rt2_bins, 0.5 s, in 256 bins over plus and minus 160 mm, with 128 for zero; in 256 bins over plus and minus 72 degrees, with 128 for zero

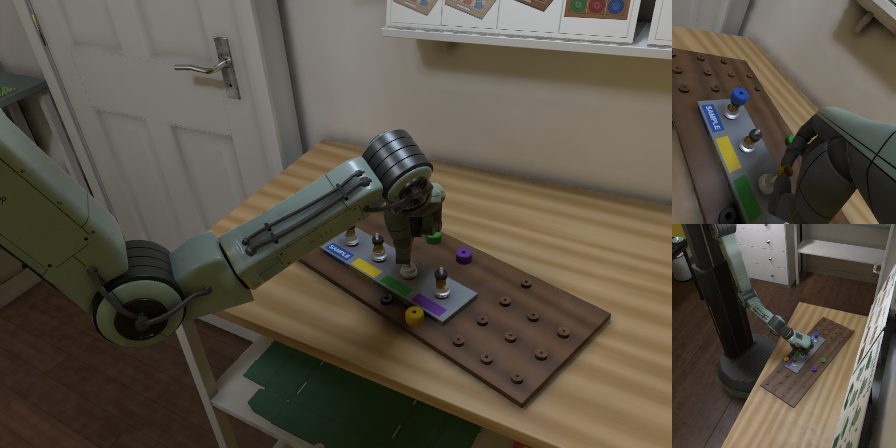R 631 -40 878, 0 0 -100, 80 61 0, 3, tips 23 39 128, 25 70 131, 8 53 78, -13 50 70. Base. Camera 142 -632 1473, 43 70 -57, 80 -58 -12

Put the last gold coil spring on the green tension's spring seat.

0 128 128 106 128 128 128 255 128 128 128 128 128 128 128 128 128 128 128 128 128 128 128
